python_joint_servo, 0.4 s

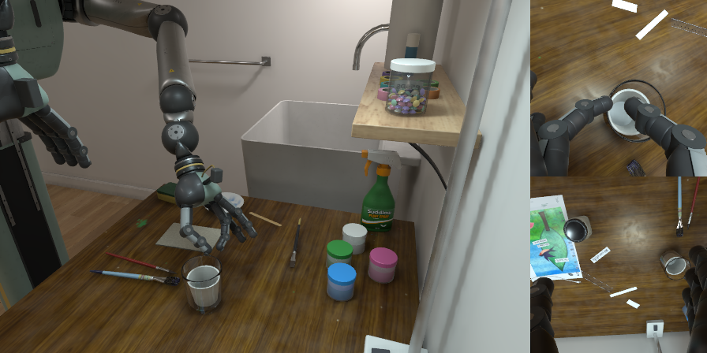R joints -40 137 31 101 -63 30 47, 531 -368 356, 0 0 -100, 0 100 0, 126, tips 0 -75 145, 23 74 147, 0 74 147, -23 74 147. L joints 82 -1 -120 63 -22 -12 -145, 683 -162 130, 48 -46 -75, -55 -82 15, 11, tips 0 15 145, 23 -82 143, 0 -13 146, -23 -82 143. Torso joints 790. Camera 969 -677 567, -29 85 -45, 95 31 -1
right.servo_j([-0.693, 2.394, 0.534, 1.765, -1.106, 0.520, 0.815])
right.gripper.move(0.126)
right.move_thumb(0.000, -0.075, 0.145)
right.move_index(0.023, 0.074, 0.147)
right.move_middle(0.000, 0.074, 0.147)
right.move_ring(-0.023, 0.074, 0.147)
left.servo_j([1.434, -0.025, -2.086, 1.103, -0.379, -0.203, -2.523])
left.gripper.move(0.011)
left.move_thumb(0.000, 0.015, 0.145)
left.move_index(0.023, -0.082, 0.143)
left.move_middle(0.000, -0.013, 0.146)
left.move_ring(-0.023, -0.082, 0.143)
torso.move(0.790)

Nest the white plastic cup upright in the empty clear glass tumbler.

left.servo_j([1.590, 0.145, -2.033, 1.455, -0.478, -0.303, -2.431])
left.gripper.move(0.046)
left.move_thumb(0.000, 0.034, 0.145)
left.move_index(0.023, -0.102, 0.129)
left.move_middle(0.000, -0.032, 0.146)
left.move_ring(-0.023, -0.102, 0.129)
